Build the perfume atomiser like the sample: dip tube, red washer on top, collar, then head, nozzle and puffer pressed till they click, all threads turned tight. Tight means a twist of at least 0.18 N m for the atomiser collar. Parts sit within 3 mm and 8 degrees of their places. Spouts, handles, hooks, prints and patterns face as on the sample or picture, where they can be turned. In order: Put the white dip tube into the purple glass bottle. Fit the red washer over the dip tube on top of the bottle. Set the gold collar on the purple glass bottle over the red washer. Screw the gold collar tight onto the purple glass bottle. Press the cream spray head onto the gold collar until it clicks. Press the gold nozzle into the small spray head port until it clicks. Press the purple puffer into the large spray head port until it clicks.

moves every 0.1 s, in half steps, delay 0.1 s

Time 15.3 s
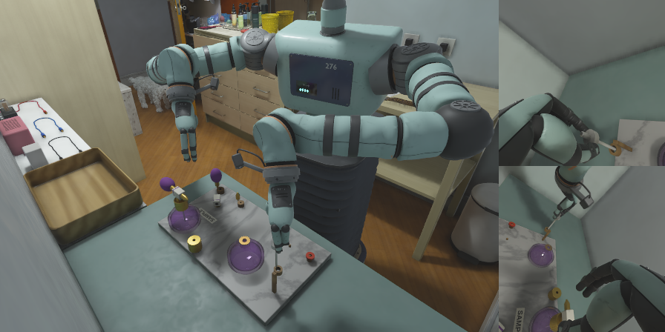C534 R462594403500600500507500400044t512511605i518567605m504568605e429571490 L507610347500600500495500600007t513474604i513448605m505462552e580561360

L477474527499528502500
L473484530501534503500
L471490535501534503500
L467492538498534504500
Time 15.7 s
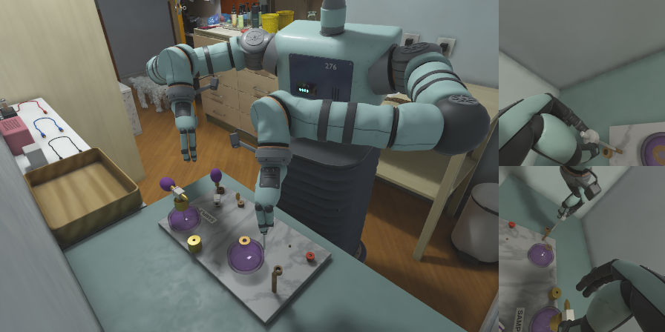C534 R462594403500600500507500400044t512511605i518567605m504568605e429571490 L501604353499600500514500599007t513474604i513448605m505462552e579560360

L465494537498534504500
L470500532499530502500
L477504527499524502500
L488510517499514502500
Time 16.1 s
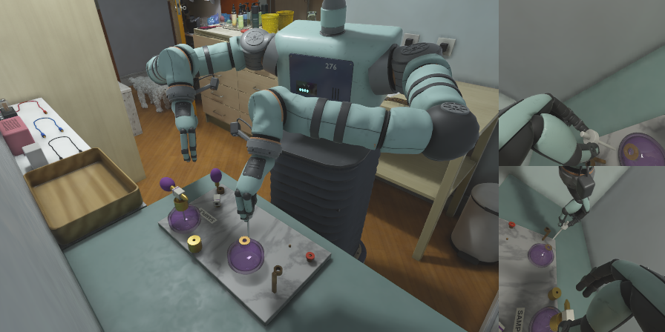C534 R462594403500600500507500400044t512511605i518567605m504568605e429571490 L495604360498600499536501593007t513474604i513448605m505462552e576564361

L499514506
L503510503
hold
hold
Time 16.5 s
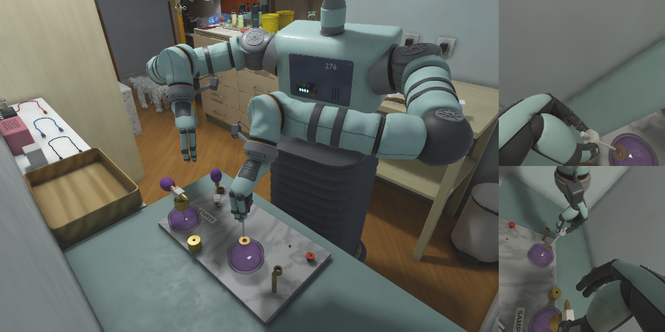C534 R462594403500600500507500400044t512511605i518567605m504568605e429571490 L492607362497600499544502590007t513474604i513448605m505462552e576566361

L502496501
hold
L502502501501500498500
L502508501502500496500
L502514501
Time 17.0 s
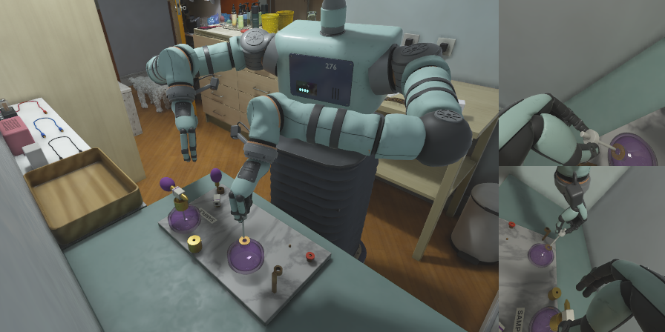C534 R462594403500600500507500400044t512511605i518567605m504568605e429571490 L492607363497600500544501590007t513474604i513448605m505462552e575566361

L502518501
L502524501
L502530501
L502536501
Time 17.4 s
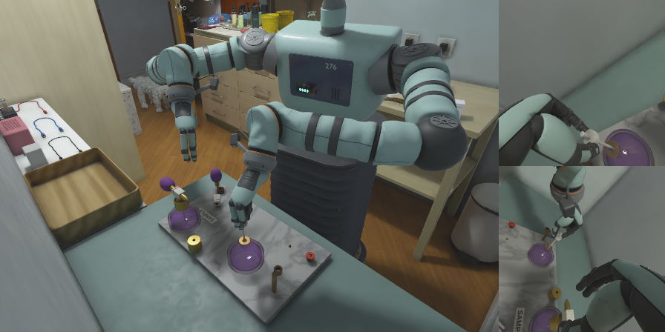C534 R462594403500600500507500400044t512511605i518567605m504568605e429571490 L492613362499600500544500590007t513474604i513448605m505462552e575569361

L504542502
L504536502
L502526501
L502516501
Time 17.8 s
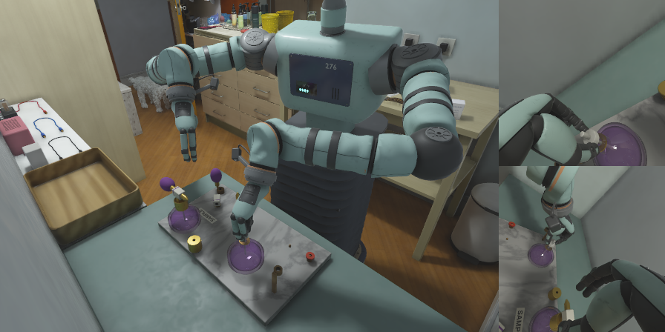C534 R462594403500600500507500400044t512511605i518567605m504568605e429571490 L492622362499600500544500590007t513474604i513448605m505462552e575574362

L504512502
hold
hold
hold
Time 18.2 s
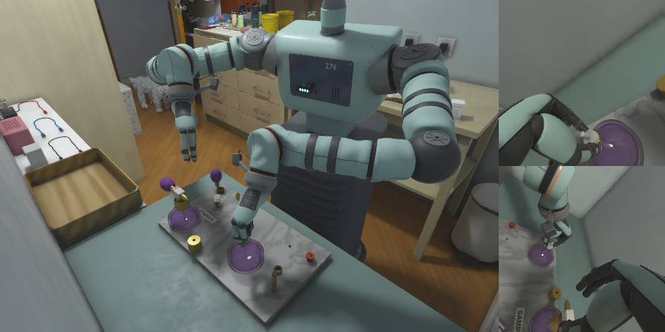C534 R462594403500600500507500400044t512511605i518567605m504568605e429571490 L492624362499600500544500590007t513474604i513448605m505462552e575576363

Lt501495499i501505499
Lt501500500i500501500
Lt500501500i500499500
Lt500502500i500499500
Lt500502500i500498500
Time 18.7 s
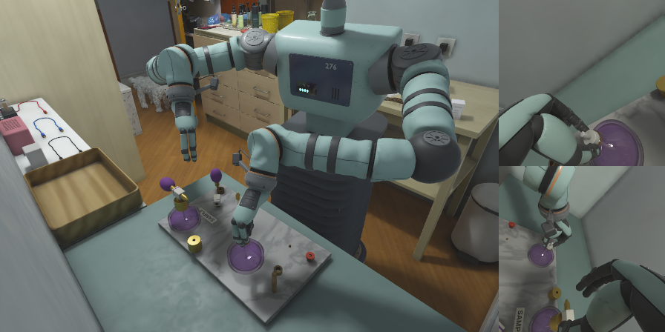C534 R462594403500600500507500400044t512511605i518567605m504568605e429571490 L492624362499600500544500590009t513476604i513446605m505462552e575576363

Lt500502500i500497500
L501498503t500506500i500494500m500501504
Lt500505500i500494500m500502506
Lm500501507
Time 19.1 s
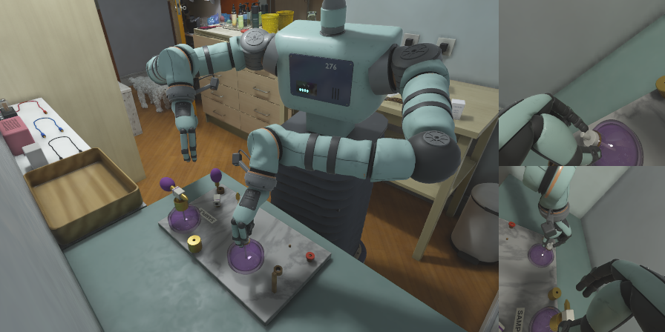C534 R462594403500600500507500400044t512511605i518567605m504568605e429571490 L492624363499600500544500590015t513480604i513442605m505463555e575576363

Lm500500505
Lt500501500m500499504
hold
L502492501
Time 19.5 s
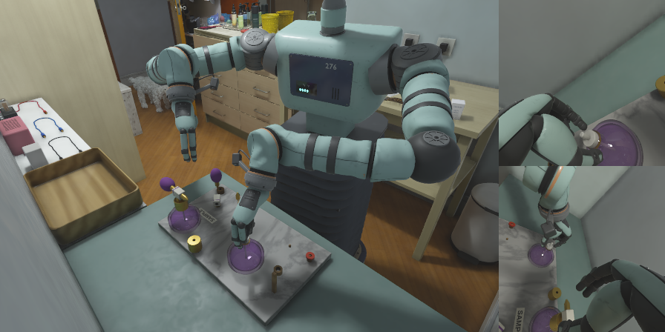C534 R462594403500600500507500400044t512511605i518567605m504568605e429571490 L492624363499600500544500590019t513482604i513439606m505463561e575576363

L502484501m500500501
L508474502
L517464501500502500500
L537474501500506500500
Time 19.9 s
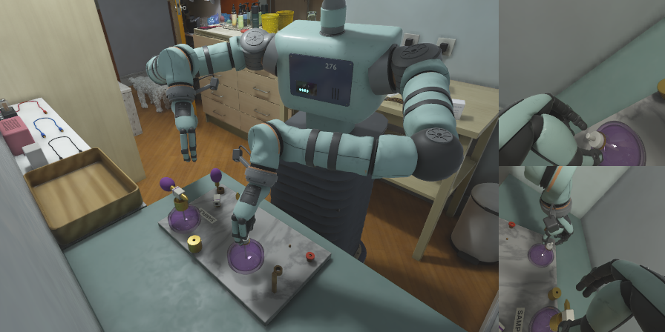C534 R462594403500600500507500400044t512511605i518567605m504568605e429571490 L493621363499600500544501590019t513483604i513439606m505463562e576575362

L561500501500508500500
L579520501501510498500
L590526501501512498500
L591528502501514498500
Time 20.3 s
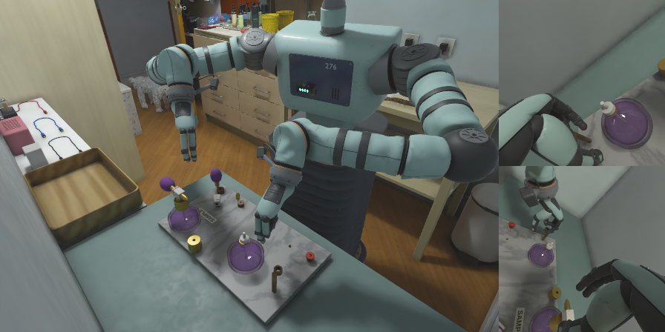C534 R462594403500600500507500400044t512511605i518567605m504568605e429571490 L504621363499600500549500587019t513483604i513439606m505463562e588574359

L590528501501512498500
L578528503499510497500
L560528503499508497500
L539526502501506498500
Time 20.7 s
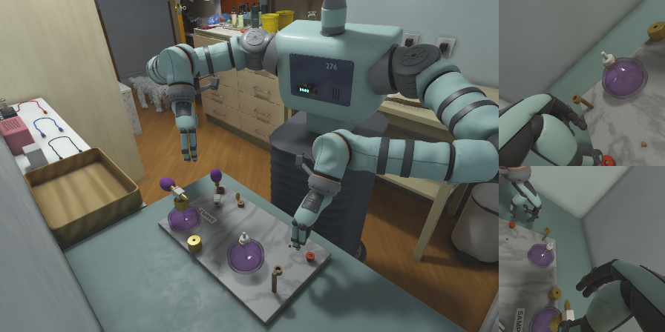C534 R462594403500600500507500400044t512511605i518567605m504568605e429571490 L523628363500600500557500582019t513483604i513439606m505463562e608576359

L517520501
L504512500
L502504501500500500500
hold
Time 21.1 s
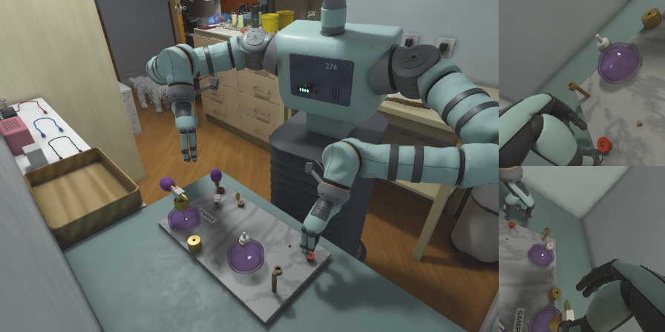C534 R462594403500600500507500400044t512511605i518567605m504568605e429571490 L528633363500600500559499581019t513483604i513439606m505463562e613577361

hold
L501506503
L501516503
L501522503
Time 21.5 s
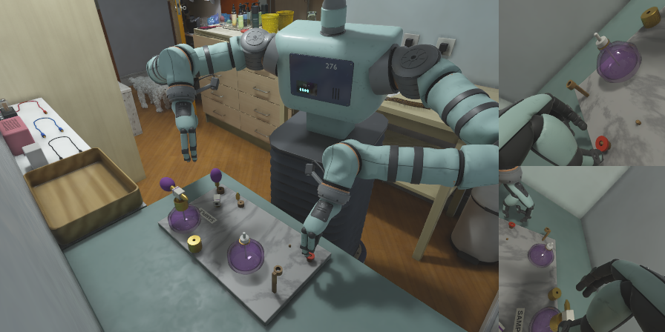C534 R462594403500600500507500400044t512511605i518567605m504568605e429571490 L528634363500600500559500581019t513483604i513439606m505463562e613578361

L501524503
L501522503
L502516501
L502508501
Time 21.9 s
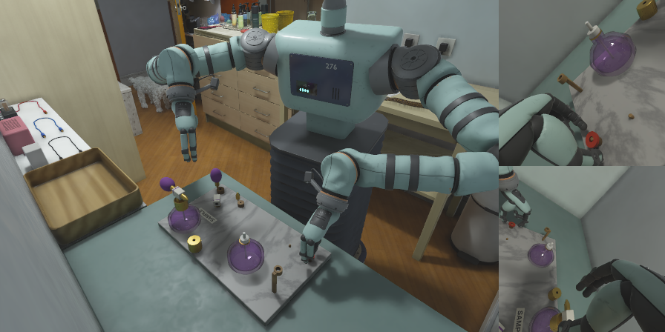C534 R462594403500600500507500400044t512511605i518567605m504568605e429571490 L528639363500600500559500581019t513483604i513439606m505463562e613582362

hold
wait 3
Lt500495500i500505500
hold
Lt500495500i500505500
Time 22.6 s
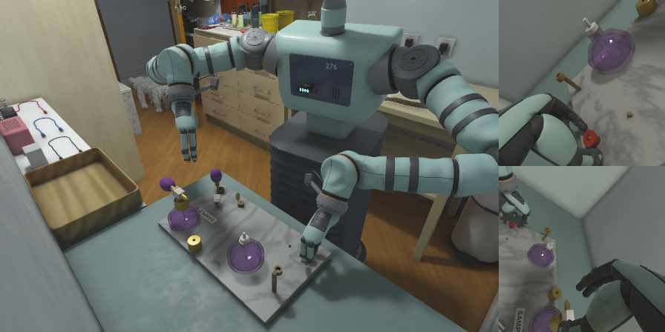C534 R462594403500600500507500400044t512511605i518567605m504568605e429571490 L528641363500600500559500581016t513480604i513441606m505463562e613582362

Lt500496500i500506500
Lt500496500i500506500
Lt500496500i500506500
Lt500499500i500503499
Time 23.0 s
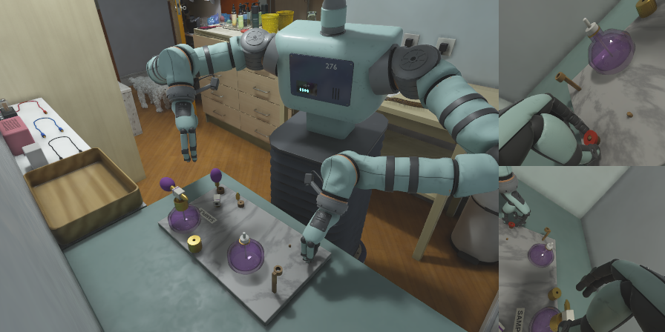C534 R462594403500600500507500400044t512511605i518567605m504568605e429571490 L528641363500600500559500581009t513476605i513447606m505463562e613582362

Lt500496499i501506498m500500499
Lt500492498i501509497m500500497
hold
Lt501491497i501510497m500500497
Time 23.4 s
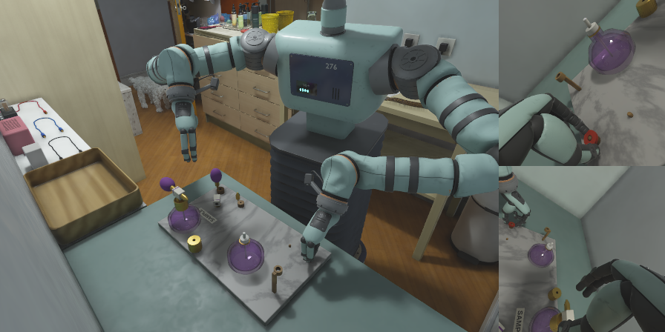C534 R462594403500600500507500400044t512511605i518567605m504568605e429571490 L528641363500600500559500581007t512475604i513448605m505463561e613582362

Lm500500497
Lt501495499i501507498
Lt501497500i501505499m500500497
hold
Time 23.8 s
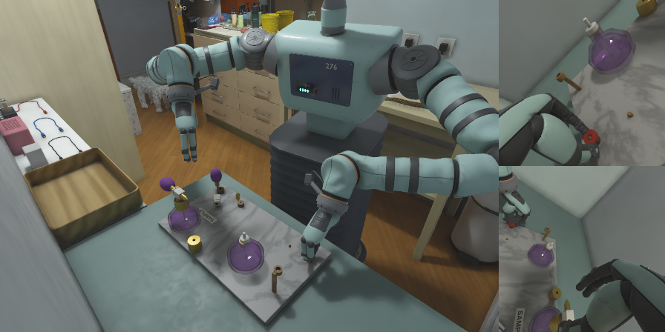C534 R462594403500600500507500400044t512511605i518567605m504568605e429571490 L528641363500600500559500581007t513475604i513448605m506463557e613582362

L501492503m500500499
L501484503
L495472502
L486458502499500502500
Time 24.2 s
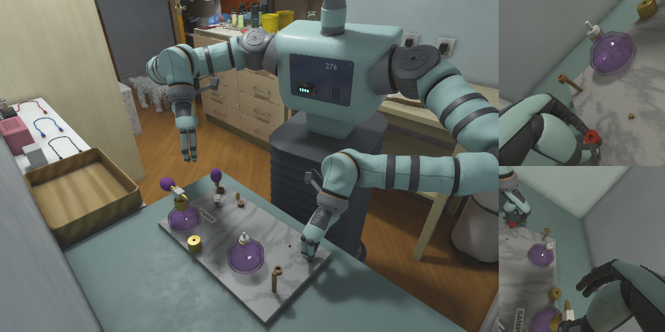C534 R462594403500600500507500400044t512511605i518567605m504568605e429571490 L528639363500600500559500581007t513475605i513448606m506463556e613582362

L469452501
L445452501499500502500
L426452499498500504500
L417452499500500504500
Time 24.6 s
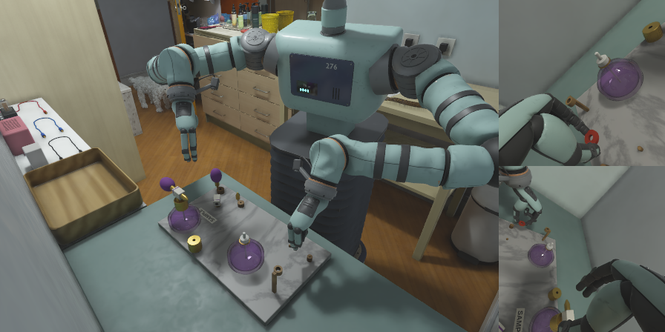C534 R462594403500600500507500400044t512511605i518567605m504568605e429571490 L518629363499600500559501581007t513475605i513448606m506463556e606579360

L417450499500500504500
L419450500
L427456502498500504500t500494498i501506498
L440466501500500504500t500493498i501507498
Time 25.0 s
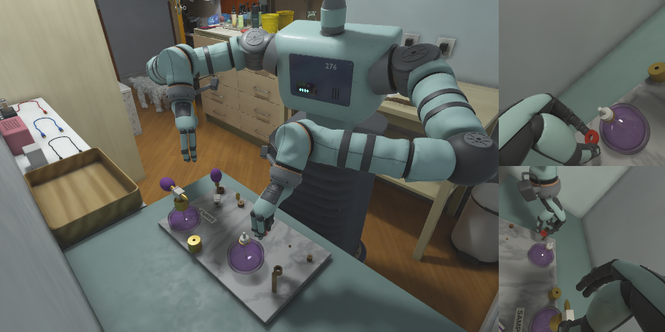C534 R462594403500600500507500400044t512511605i518567605m504568605e429571490 L500619362497600500559502581007t513475605i513448606m506463556e589576359

L458484501500500504500t500492498i501508498m500500499
L482502501t501493498i501507498m500500498
L497510501t501494498i501506498
Lt500496499i500504499m499500500
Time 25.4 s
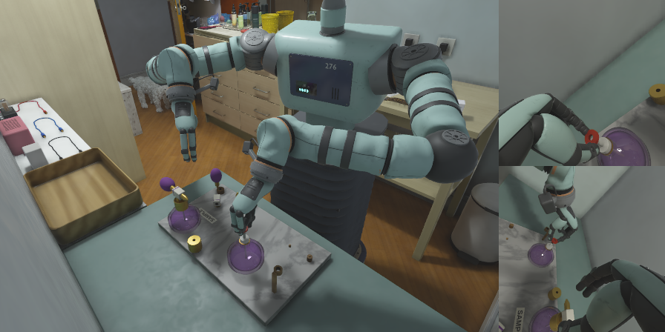C534 R462594403500600500507500400044t512511605i518567605m504568605e429571490 L492617362495600500559503581006t513475604i513449606m506463555e581575361

Lt500496499m500500502
hold
hold
L502500501499500497500
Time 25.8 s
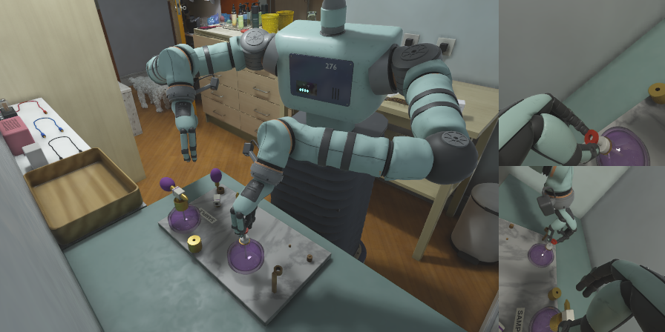C534 R462594403500600500507500400044t512511605i518567605m504568605e429571490 L492618362495600500559503581007t513475604i513448606m505463556e581576361

L502502501498500495500
L502504501
L502504501
L502504501
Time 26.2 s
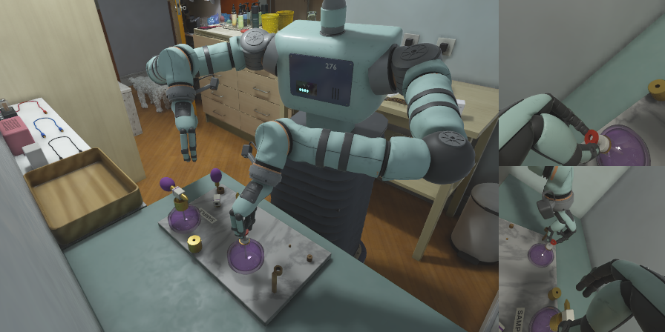C534 R462594403500600500507500400044t512511605i518567605m504568605e429571490 L492619362497600499559502581007t513475604i513448606m506463556e580576361

L502504501
L504506502
L503508503
L501510503
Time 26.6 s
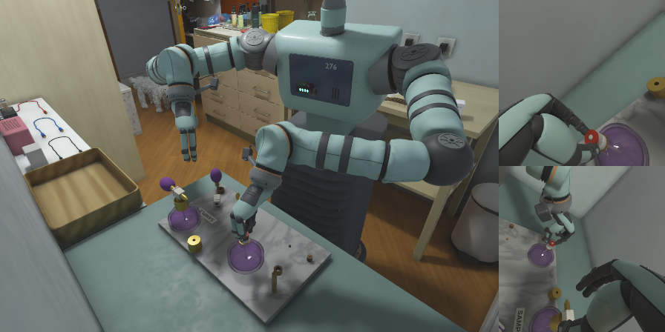C534 R462594403500600500507500400044t512511605i518567605m504568605e429571490 L492621362497600499559502581007t513475604i513448606m506463556e580577361

L502508501
hold
hold
L502498501
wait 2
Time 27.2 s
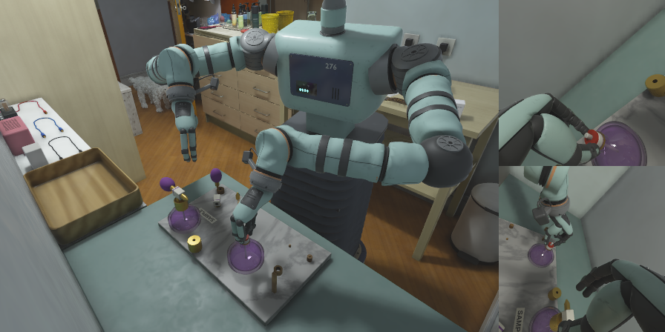C534 R462594403500600500507500400044t512511605i518567605m504568605e429571490 L492623362497600499559502581007t513475604i513448606m506463556e580578362

hold
Lt500498499i500503499
Lt501500500i500501500
Lt500501500i500499500
Lt500501500i500498500
Lt500502500i500497500
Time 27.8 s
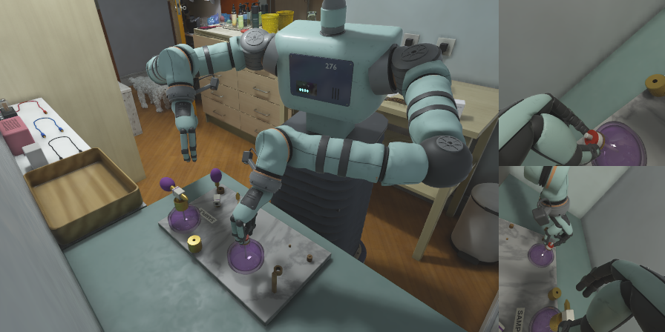C534 R462594403500600500507500400044t512511605i518567605m504568605e429571490 L492623362497600499559502581008t513476604i513448606m506463556e580578362

Lt500503500i500497500
Lt500504500i500495500m500500501
Lt500502500m500501503
Lm500501503
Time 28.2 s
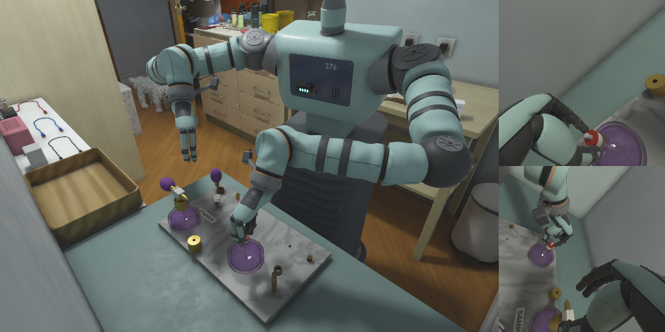C534 R462594403500600500507500400044t512511605i518567605m504568605e429571490 L492623362497600499559502581013t513479604i513444606m506463557e580578362

Li500500499m500501503
Lm500500502
L502494501m500500502
L502490501
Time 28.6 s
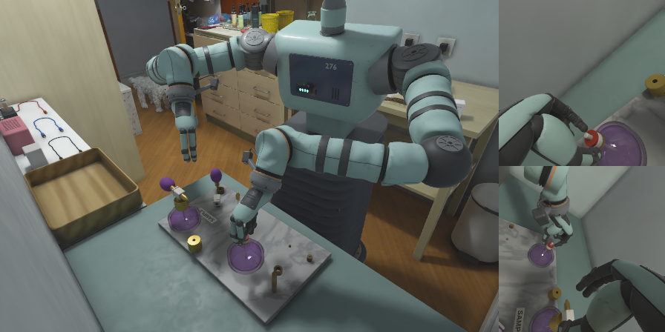C534 R462594403500600500507500400044t512511605i518567605m504568605e429571490 L492623362497600499559502581015t513480604i513442605m506464560e580578362

L504486502m500500502
L503478503
L501468503
L502466501
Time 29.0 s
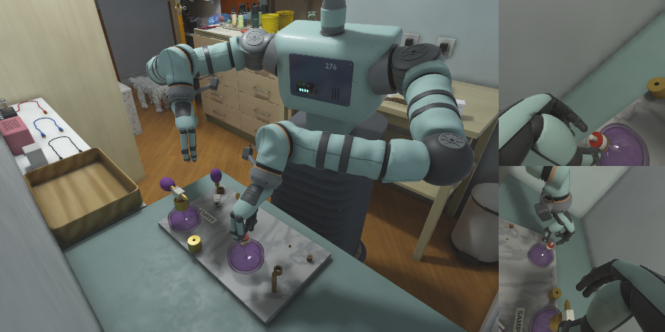C534 R462594403500600500507500400044t512511605i518567605m504568605e429571490 L492620362497600499559502581015t513480604i513442605m506464562e580577361

L502472501
L502482501
L502490501
hold
